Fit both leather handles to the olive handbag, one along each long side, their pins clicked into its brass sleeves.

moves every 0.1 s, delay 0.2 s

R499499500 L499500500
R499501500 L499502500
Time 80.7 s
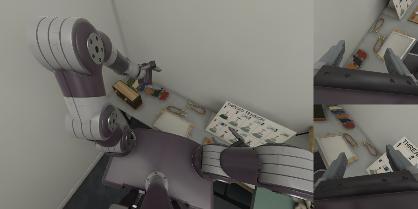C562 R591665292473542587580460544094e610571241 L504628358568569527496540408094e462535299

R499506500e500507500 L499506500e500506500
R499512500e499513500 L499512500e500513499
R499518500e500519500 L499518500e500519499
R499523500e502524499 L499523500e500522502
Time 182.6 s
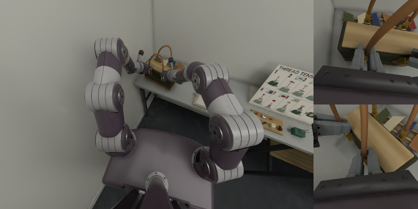C562 R511658400462561569588500548015e542572313 L488660416546562564581500442014e462568339

R500501499
R500497499
R500496499
hold
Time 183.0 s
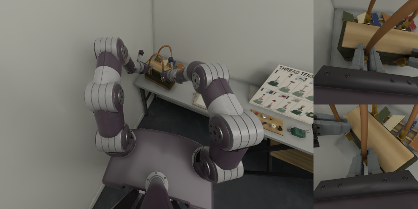C562 R511658399462563568588500548015e542571312 L488660415546562564581500442014e461568338

hold
R500496499501500500515 L500502499499500500516
hold
hold
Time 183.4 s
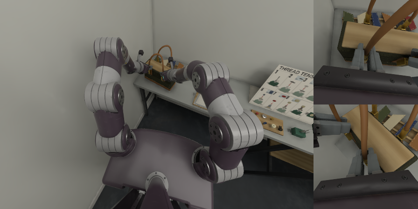C562 R511657399462562569588500548030e542571312 L488660415546562564581500441014e461568338

hold
R503496493 L498495494
R508488485 L494488487
R512480479 L490480482
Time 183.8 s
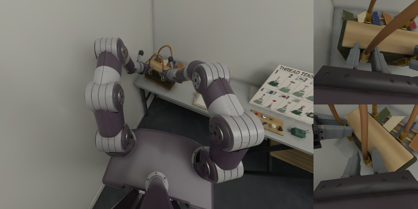C562 R512657398463563568588500548030e542570310 L488661414546562563581499442030e461567337

R515476476 L489476479
R516474476e506486488 L489474478e494474484
R517474476e506488488 L491473479e494474482
R516475478 L492475482
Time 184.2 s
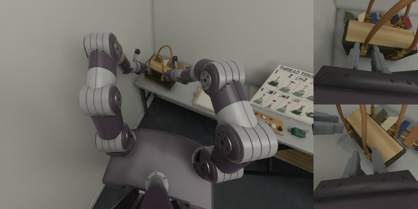C562 R517648389462562569588500548030e546561302 L483652406546562564581500442030e458558330

R513480481 L494480484
R508487487 L496486489
R503494494 L498494495
hold
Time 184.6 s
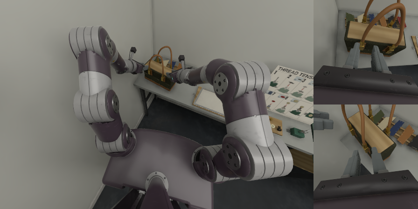C562 R523640382463562569588500548030e549554294 L480644400546562564581500442030e457551323

hold
hold
hold
L500498498
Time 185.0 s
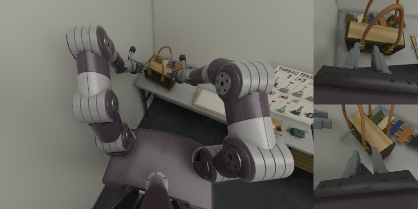C562 R523640381463563568588500548030e549553294 L480644400546562563581499442030e457551323

R501499498 L500498499
L500498499
hold
R500499499
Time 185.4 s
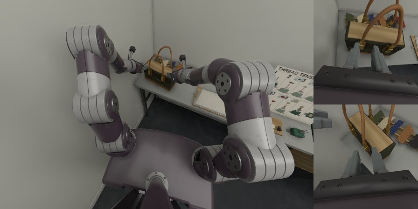C562 R523640381463563568588500548030e549553294 L480644400546562563581499442030e457551323

hold
L501499499
hold
hold
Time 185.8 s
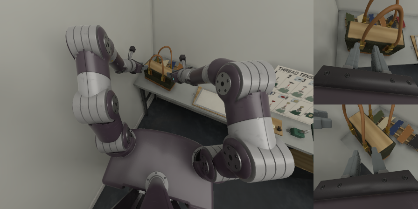C562 R523640381463563568588500548030e549553294 L480643400546562563581499442030e457551323

hold
hold
hold
hold
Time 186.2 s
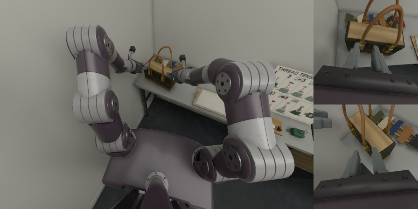C562 R523640381463563568588500548030e549553294 L480643400546562563581499442030e457551323

done
